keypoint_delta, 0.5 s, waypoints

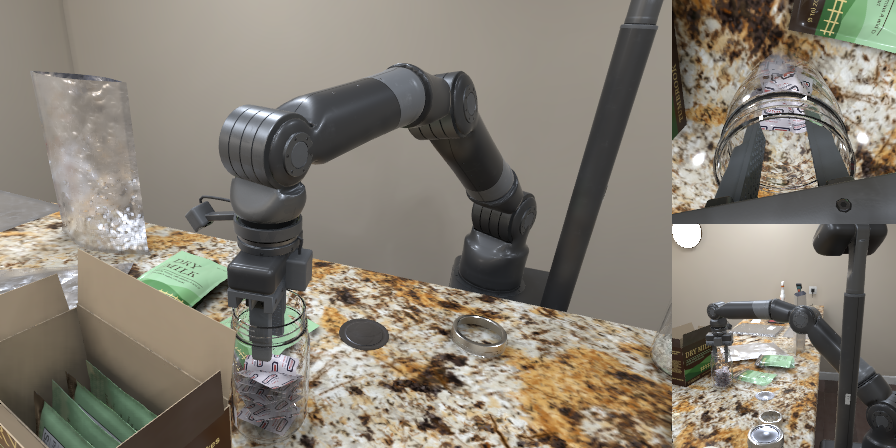R -59 326 414, 0 100 1, 19 -1 98, 36. Camera 453, 2 40 92, 100 -6 0

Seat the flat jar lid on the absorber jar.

R512421516495499471506499530
